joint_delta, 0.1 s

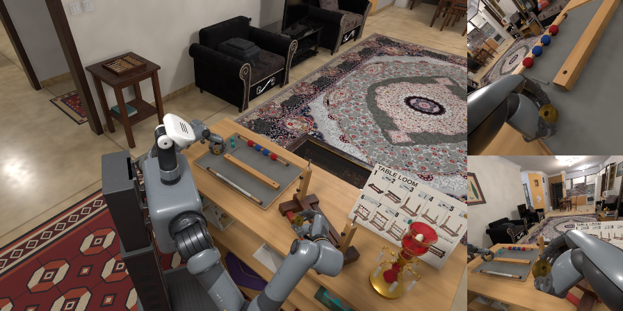R joints 17 43 35 125 109 -99 32, 429 -252 379, -24 71 -66, 88 45 17, 31, tips 16 23 123, 26 71 124, 6 70 124, -14 43 56. L joints -26 39 32 110 57 -66 -16, 378 574 25, 0 0 -100, -100 -3 0, 34, tips 17 -22 123, 26 -72 125, 6 -72 124, -13 -40 65. Torso joints 570. Base. Camera 4 -766 1223, 25 70 -66, 95 -32 2

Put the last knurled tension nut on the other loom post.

R500500500500500500500485t504527492i499485496m500488496r500500500 L500499499500499501500483t502475492i499512497m500511496r500500497 B500500500
